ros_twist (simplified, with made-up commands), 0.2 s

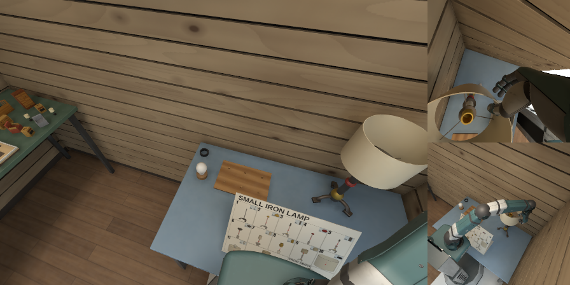R 545 -327 1203, 25 56 -79, -40 -69 -61, 27, tips 15 26 124, 24 68 125, 6 67 126. Base. Camera 12 197 1693, 60 20 -78, 32 -95 0

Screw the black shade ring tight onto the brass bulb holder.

twist: {linear: {x: -0.002, y: 0.009, z: 0.080}, angular: {x: 0.00, y: 0.00, z: 0.00}}
gripper: {position: 0.060}
thumb: {thumb_x: 0.000, thumb_y: -0.080, thumb_z: 0.000}
index: {index_x: 0.000, index_y: 0.080, index_z: 0.000}
middle: {middle_x: 0.001, middle_y: 0.081, middle_z: 0.000}
cmd_vel: {linear: {x: 0.000, y: 0.000}, angular: {z: 0.00}}
